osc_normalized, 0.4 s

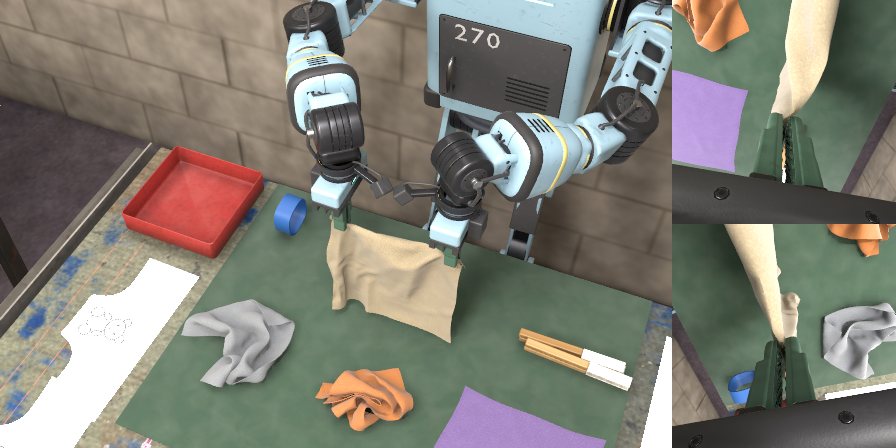R 593 -104 1113, 0 1 -100, 100 1 0, 5. L 588 91 1112, 0 1 -100, -100 -2 0, 5. Base. Camera 1405 322 2158, -58 -31 -75, -44 90 -3

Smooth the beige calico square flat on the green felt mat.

[0.026, -0.003, 0.000, 0.000, 0.000, 0.000, 0.92, 0.028, 0.003, 0.000, 0.000, 0.000, 0.000, 0.92, 0.000, 0.000, 0.000]
